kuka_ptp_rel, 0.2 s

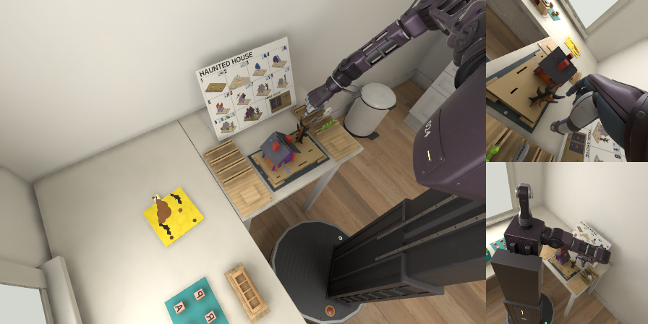R joints 1 77 -59 89 -12 13 50, 302 -374 160, 12 -9 -99, 64 77 1, 38, tips 13 5 105, 13 74 106, 5 37 63, -8 34 55, -18 33 50. Torso joints 927. Base. Camera 362 359 921, 14 -49 -86, -95 -32 3

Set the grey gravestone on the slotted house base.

PTP_REL {A1 -19.29, A2 -3.83, A3 21.35, A4 -1.73, A5 8.04, A6 -1.08, A7 -18.60}
GRIP(29.6)
SET_thumb({thumb_x 0.0, thumb_y 3.9, thumb_z 0.1})
SET_index({index_x 0.0, index_y -3.5, index_z -0.2})
SET_ring({ring_x 0.0, ring_y 0.0, ring_z -1.0})
